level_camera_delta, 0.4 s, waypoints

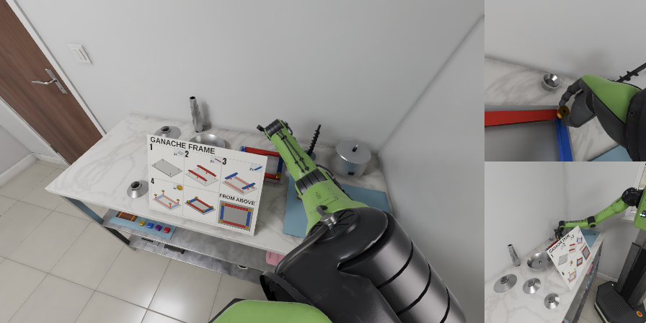R 192 648 645, 0 100 0, 73 0 68, 7, tips 5 32 125, 25 63 125, 7 45 70, -10 42 62. Base. Head -38 48. Camera 690, 0 74 67, 100 0 0

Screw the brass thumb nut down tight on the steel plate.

R500500500500500500493t514511496i492490497m500500500r500500499 B500500500
